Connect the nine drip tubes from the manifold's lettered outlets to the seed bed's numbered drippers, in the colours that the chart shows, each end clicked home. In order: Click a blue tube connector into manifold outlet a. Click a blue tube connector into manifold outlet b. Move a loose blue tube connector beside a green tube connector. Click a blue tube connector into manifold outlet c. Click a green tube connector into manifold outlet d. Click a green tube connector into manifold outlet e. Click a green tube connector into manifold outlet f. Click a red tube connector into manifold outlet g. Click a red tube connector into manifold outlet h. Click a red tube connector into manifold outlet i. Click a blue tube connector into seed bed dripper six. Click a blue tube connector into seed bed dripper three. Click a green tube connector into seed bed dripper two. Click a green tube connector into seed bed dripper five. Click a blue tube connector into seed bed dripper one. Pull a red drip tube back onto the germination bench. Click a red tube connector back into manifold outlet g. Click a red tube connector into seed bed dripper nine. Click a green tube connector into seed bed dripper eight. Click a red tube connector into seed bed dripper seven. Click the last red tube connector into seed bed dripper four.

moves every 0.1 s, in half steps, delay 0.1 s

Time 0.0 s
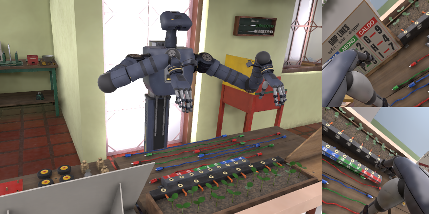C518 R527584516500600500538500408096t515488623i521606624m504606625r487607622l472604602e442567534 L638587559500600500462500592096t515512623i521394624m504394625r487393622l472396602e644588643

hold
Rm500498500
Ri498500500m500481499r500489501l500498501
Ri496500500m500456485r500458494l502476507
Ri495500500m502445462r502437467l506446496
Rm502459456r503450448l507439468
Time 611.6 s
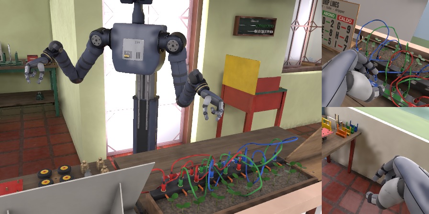C518 R341577570505592461416483448015t515525624i515568626m506543574r490540566l479539559e365590662 L558594508484576437405504530016t515475625i515432626m506457574r490460566l478461560e537607612

R500476500e500476500 L500498500e493476514
R500482500e500482500 Le494482510
R500488500e500490500
hold
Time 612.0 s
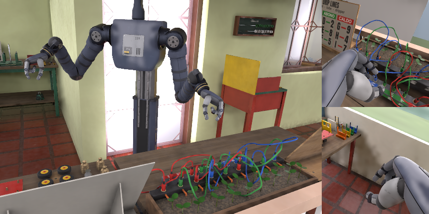C518 R341572570505592461416483448015t515525624i515568626m506543574r490540566l479539559e365585662 L558594508484576437405504530016t515475625i515432626m506457574r490460566l478461560e536602615

hold
L471504530502512499500e539484547
L442510561504524499500e577462595
L435520573504530499500e580446605
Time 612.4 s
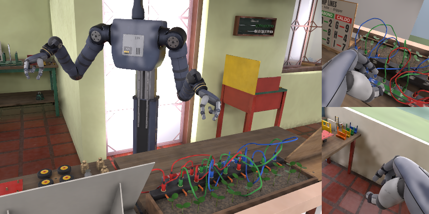C518 R341572569505592461416483448015t515525624i515568626m506543574r490540566l479539559e365585662 L553595513481577439407505536016t515475625i515432626m506457574r490460566l478461560e539600620

L434532569504530501500e549448599
L433546561504530501500e529450587
L439554551504530499500e522452575
L454556537504528499500e525458554
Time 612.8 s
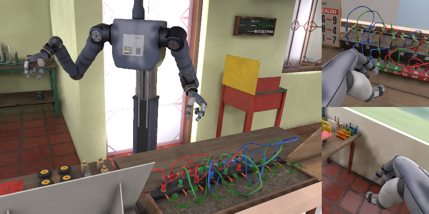C518 R341572570505592461416483448015t515525624i515568626m506543574r490540566l479539559e365585662 L538603528468579447417504555016t515475625i515432626m506457574r490460566l478461560e550589641

L470554527504528501500
L483544515504524501500
R502500499 L493530506502518499500
L498516501502510499500
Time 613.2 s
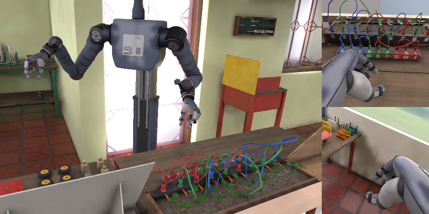C518 R341572570505592461416483448015t515525624i515568626m506543574r490540566l479539559e365585662 L532614533460580456429502570016t515475625i515432626m506457574r490460566l478461560e556581649

hold
hold
hold
hold
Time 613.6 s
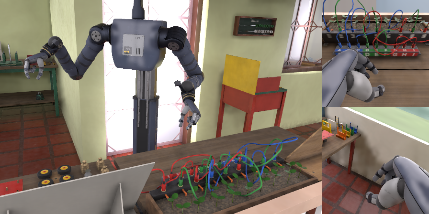C518 R341572569505592461416483448015t515525624i515568626m506543574r490540566l479539559e365585662 L532615533459581458431502572016t515475625i515432626m506457574r490460566l478461560e559580649

hold
hold
hold
hold
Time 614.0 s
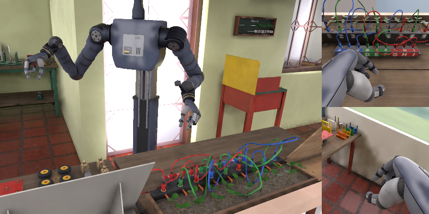C518 R341572569505592461416483448015t515525624i515568626m506543574r490540566l479539559e365585662 L532615533459581458431502572016t515475625i515432626m506457574r490460566l478461560e559580649

hold
hold
hold
hold
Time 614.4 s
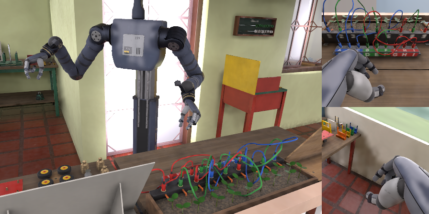C518 R341572570505592461416483448015t515525624i515568626m506543574r490540566l479539559e365585662 L532615533459581458431502572016t515475625i515432626m506457574r490460566l478461560e559580649

done
